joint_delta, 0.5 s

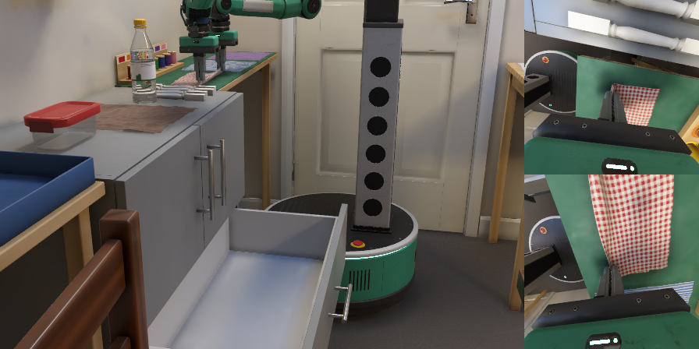R joints 12 -5 -50 83 6 -95 140, 407 88 827, 0 -1 -100, 100 0 0, 2. L joints 40 54 -87 104 50 -64 -30, 413 292 828, -1 0 -100, 100 1 -1, 2. Torso joints 848. Base. Camera -172 2040 1127, 21 -92 -32, -98 -22 0

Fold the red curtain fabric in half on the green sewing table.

R490507487505500508512498 L486504495506484508511498
